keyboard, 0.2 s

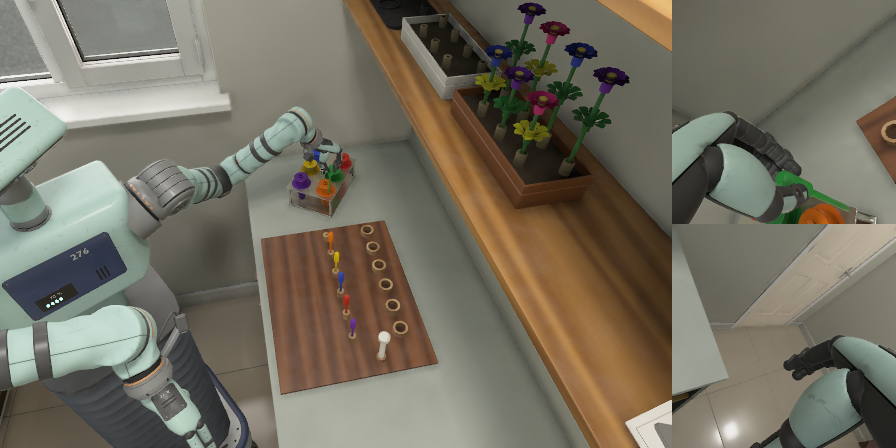R -210 733 241, 0 100 0, 66 0 -75, 81, tips 13 -10 103, 18 89 104, 3 90 105. L -9 882 1024, 0 100 -1, -89 -1 -46, 6, tips 13 -30 103, 18 -49 105, 3 -49 105. Base. Camera 1096, 1 74 67, 100 -1 0

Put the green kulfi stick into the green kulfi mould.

L> d3 r20 w40 q3 x6 thumb 0 -1 0 middle 0 0 -1
